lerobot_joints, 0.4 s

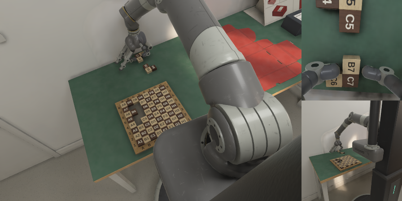R joints 6 73 21 59 -40 61 -98, 764 61 16, 0 3 -100, -13 99 2, 35, tips 0 -31 158, 30 125 157, 0 27 160, -30 125 156. Torso joints 818. Base. Camera -39 189 775, 55 -10 -83, -34 -93 -12
{"j1.pos": 6.2, "j2.pos": 72.6, "j3.pos": 21.3, "j4.pos": 59.0, "j5.pos": -40.5, "j6.pos": 60.9, "j7.pos": -97.8, "grip.pos": 23, "thumb_x.pos": 0.0, "thumb_y.pos": -31.5, "thumb_z.pos": 157.7, "index_x.pos": 30.3, "index_y.pos": 125.0, "index_z.pos": 156.8, "middle_x.pos": 0.0, "middle_y.pos": 26.9, "middle_z.pos": 159.9, "ring_x.pos": -30.3, "ring_y.pos": 125.3, "ring_z.pos": 156.5, "t1.pos": 817.7, "forward.pos": 0.0, "left.pos": 0.0, "turn_left.pos": 0.0}

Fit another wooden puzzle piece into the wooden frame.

{"j1.pos": 6.2, "j2.pos": 72.6, "j3.pos": 21.2, "j4.pos": 59.1, "j5.pos": -40.5, "j6.pos": 60.7, "j7.pos": -97.7, "grip.pos": 15, "thumb_x.pos": 0.0, "thumb_y.pos": -25.6, "thumb_z.pos": 157.8, "index_x.pos": 30.3, "index_y.pos": 125.6, "index_z.pos": 156.1, "middle_x.pos": 0.0, "middle_y.pos": 19.1, "middle_z.pos": 159.9, "ring_x.pos": -30.3, "ring_y.pos": 125.1, "ring_z.pos": 156.7, "t1.pos": 817.7, "forward.pos": 0.1, "left.pos": 0.0, "turn_left.pos": 0.0}
